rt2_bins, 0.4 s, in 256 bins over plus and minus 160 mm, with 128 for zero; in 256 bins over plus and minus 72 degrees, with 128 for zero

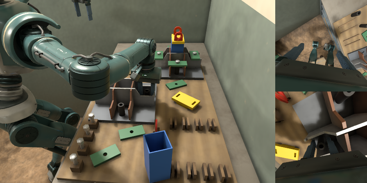R 331 -437 59, -1 -1 -100, -51 86 0, 38. L 404 102 266, 0 0 -100, 0 -100 0, 110. Base. Camera -110 -890 549, 52 61 -60, 73 -68 -5

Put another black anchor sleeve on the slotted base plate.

0 128 128 138 128 128 128 167 128 128 128 128 128 128 0 128 128 128
